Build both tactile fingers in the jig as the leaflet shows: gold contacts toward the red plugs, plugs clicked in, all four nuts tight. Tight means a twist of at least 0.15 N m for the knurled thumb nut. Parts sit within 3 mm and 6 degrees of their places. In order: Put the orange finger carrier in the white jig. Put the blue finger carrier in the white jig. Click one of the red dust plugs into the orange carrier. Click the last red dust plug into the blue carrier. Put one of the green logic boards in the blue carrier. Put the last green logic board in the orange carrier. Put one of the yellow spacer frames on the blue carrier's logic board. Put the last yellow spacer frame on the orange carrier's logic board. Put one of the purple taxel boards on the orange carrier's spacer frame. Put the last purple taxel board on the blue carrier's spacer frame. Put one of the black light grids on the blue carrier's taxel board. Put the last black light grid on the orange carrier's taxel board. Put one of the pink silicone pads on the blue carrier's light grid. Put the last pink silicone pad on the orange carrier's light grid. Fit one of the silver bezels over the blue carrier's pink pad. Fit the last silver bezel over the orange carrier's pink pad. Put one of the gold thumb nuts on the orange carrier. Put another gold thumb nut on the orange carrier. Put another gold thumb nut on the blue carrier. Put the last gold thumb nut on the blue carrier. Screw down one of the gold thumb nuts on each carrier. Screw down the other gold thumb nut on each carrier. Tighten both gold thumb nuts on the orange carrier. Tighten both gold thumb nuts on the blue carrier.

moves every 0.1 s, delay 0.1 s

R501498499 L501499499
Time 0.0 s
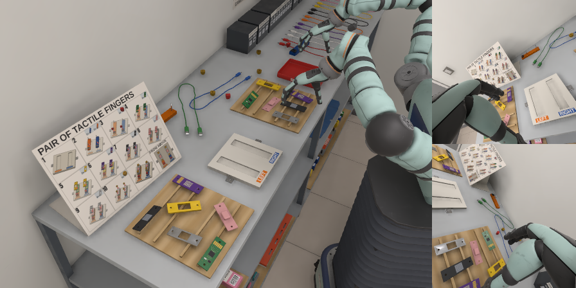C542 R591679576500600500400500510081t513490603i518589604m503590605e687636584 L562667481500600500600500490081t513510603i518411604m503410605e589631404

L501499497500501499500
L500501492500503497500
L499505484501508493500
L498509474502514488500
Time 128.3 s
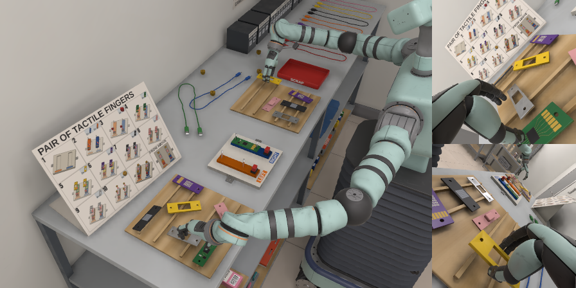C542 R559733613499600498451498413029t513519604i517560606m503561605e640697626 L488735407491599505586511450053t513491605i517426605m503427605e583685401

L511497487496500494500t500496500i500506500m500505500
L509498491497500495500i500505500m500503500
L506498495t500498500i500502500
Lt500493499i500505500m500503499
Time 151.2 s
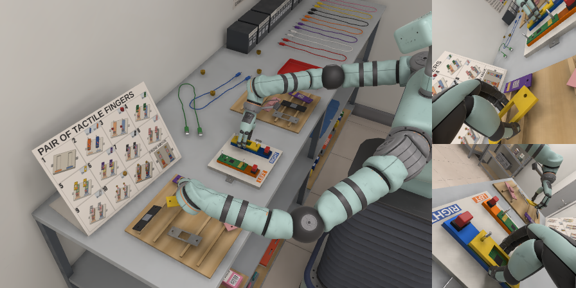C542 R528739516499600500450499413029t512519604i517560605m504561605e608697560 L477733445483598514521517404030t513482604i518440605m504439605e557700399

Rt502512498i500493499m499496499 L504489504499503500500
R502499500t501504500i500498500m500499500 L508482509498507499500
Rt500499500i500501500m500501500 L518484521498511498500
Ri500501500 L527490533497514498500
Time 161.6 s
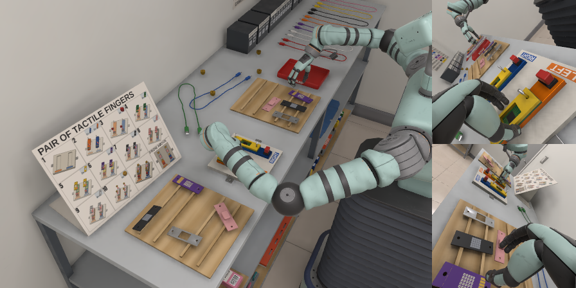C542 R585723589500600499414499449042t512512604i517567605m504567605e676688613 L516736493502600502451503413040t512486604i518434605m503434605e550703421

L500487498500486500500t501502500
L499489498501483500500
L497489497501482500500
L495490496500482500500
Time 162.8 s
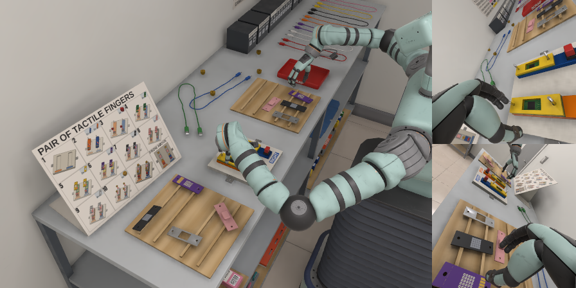C542 R585723589500600500414499449042t512512604i517567605m504567605e676688613 L507728488499600502528503404042t513488604i518434605m503434605e553698405

L492498494500482500500
L492499494500482500500
L493499494500482500500
L493499494500483501500
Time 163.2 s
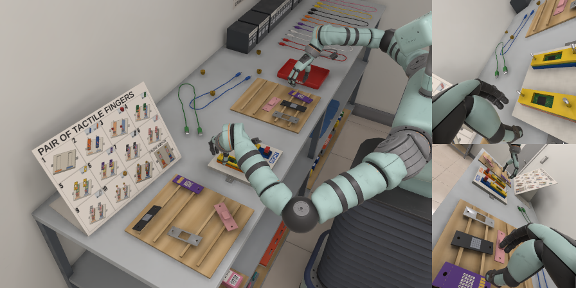C542 R585723589500600500414499449042t512512604i517567605m504567605e676688613 L503728485499600502554502416042t513488604i518434605m503434605e554697403

L492498494500483501500
L492498493500482500500
L492498494500482500500
L492498494500482500500
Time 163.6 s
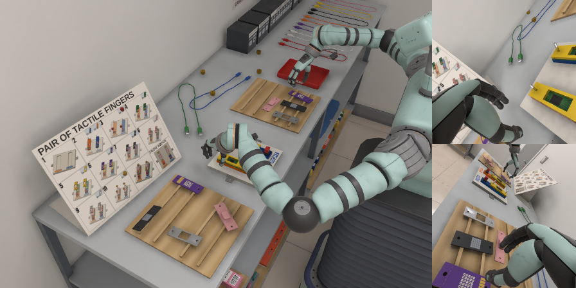C542 R585723589500600500414499449042t512512604i517567605m504567605e676688613 L499728483499600502574502433042t513488604i518434605m503434605e554695402

L492498494500482500500
L493499494500482501500
L493499494500482501500
L492498494500482500500
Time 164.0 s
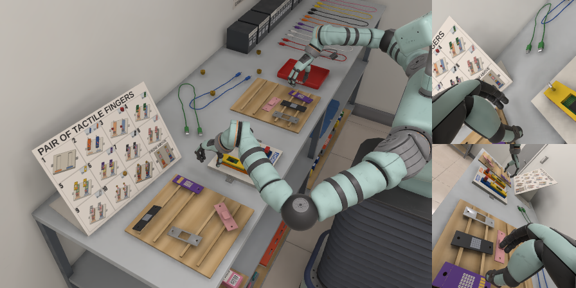C542 R585723589500600500414499449042t512512604i517567605m504567605e676688613 L495728480498600502590503456042t513488604i518434605m503434605e553695404

L492498494500482500500
L492499494500483500500
L492498494500483500500
L493498494499482500500
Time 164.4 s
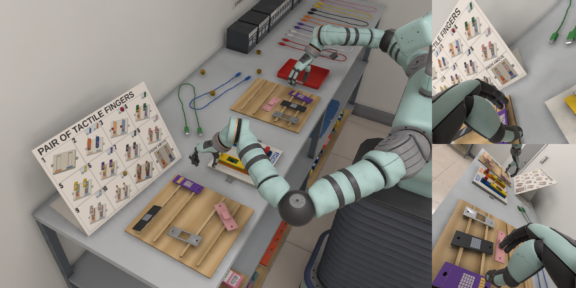C542 R585723589500600500414499449042t512512604i517567605m504567605e676688613 L491728478498600501598502482042t513488604i518434605m503434605e551695407

L493498494499482500500
L492498494500482501500
L492499494500482501500
L492499494499482500500
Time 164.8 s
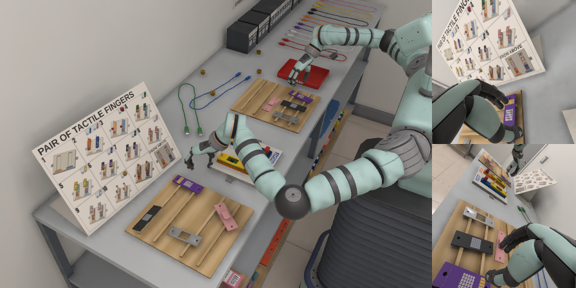C542 R585723589500600500414499449042t512512604i517567605m504567605e676688613 L487728475497600501599503510042t513488604i518434605m503434605e549695412

L492499494500482500500
L493499494500482500500
L493499494499483500500
L492500494499483500500
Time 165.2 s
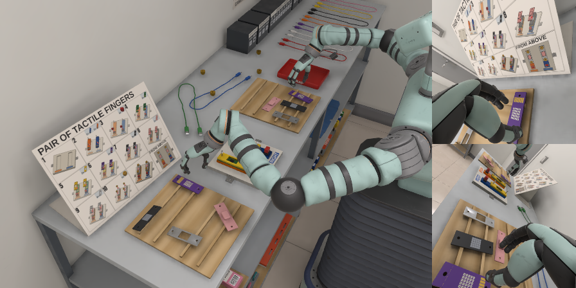C542 R585723589500600500414500449042t512512604i517567605m504567605e676688613 L484728473498600499593502536042t513488604i518434605m503434605e548694419

L492501494500482501500
L493501494500482501500
L494502494500482500500
L494504495500482500500
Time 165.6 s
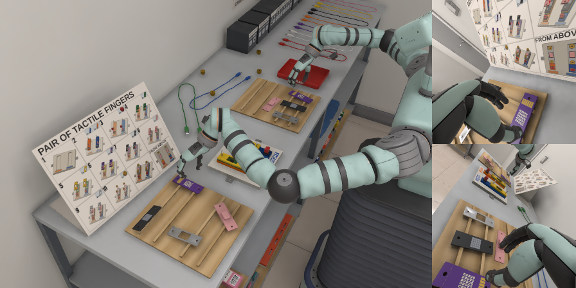C542 R585723589500600500414499449042t512512604i517567605m504567605e676688613 L480730470498600499579502561042t513488604i518434605m503434605e546695426

L495505496500482500500
L497507497499483501500
L498507497499484501500
L499506498500487500500
